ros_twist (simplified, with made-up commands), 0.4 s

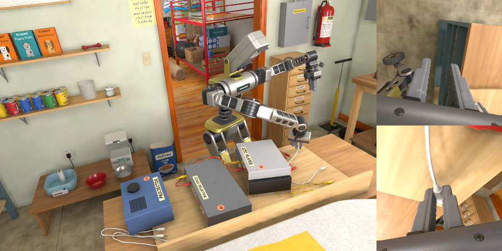R 463 74 44, -15 36 -92, -92 -40 0, 10. L 340 402 272, 16 5 -99, 88 -45 12, 25. Base. Camera 1094 -1131 897, -72 51 -47, 61 78 -10

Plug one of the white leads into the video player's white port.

right_twist: {linear: {x: -0.002, y: -0.009, z: 0.251}, angular: {x: 0.00, y: -0.01, z: -0.02}}
right_gripper: {position: 0.000}
left_twist: {linear: {x: 0.000, y: 0.000, z: 0.000}, angular: {x: 0.00, y: 0.00, z: 0.00}}
left_gripper: {position: 0.025}
cmd_vel: {linear: {x: 0.000, y: 0.000}, angular: {z: 0.000}}
